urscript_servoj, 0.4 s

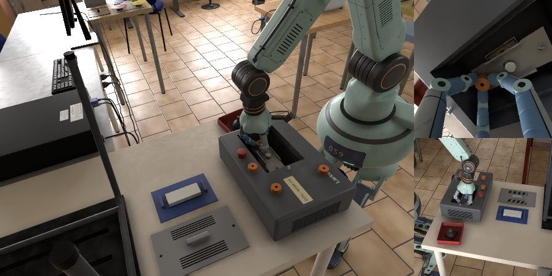R joints 22 12 119 -1 49 -25, 310 -152 75, -21 -1 -98, 98 7 -21, 19, tips 0 -18 146, 15 9 146, -15 9 146. Torso joints 137. Base. Camera 825 254 664, -46 -60 -65, -74 67 -9
servoj([0.3780, 0.2131, 2.0745, -0.0191, 0.8524, -0.4334])
rq_move(221)
set_thumb([0.000, -0.018, 0.146])
set_index([0.015, 0.009, 0.146])
set_middle([-0.015, 0.009, 0.146])
set_torso([0.137])
set_base([0.000, 0.000, 0.0000])

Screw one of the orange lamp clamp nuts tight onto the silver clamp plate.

servoj([0.3308, 0.1727, 2.1206, -0.1240, 0.7970, -0.7550])
rq_move(208)
set_thumb([0.000, -0.022, 0.146])
set_index([0.018, 0.010, 0.146])
set_middle([-0.019, 0.011, 0.146])
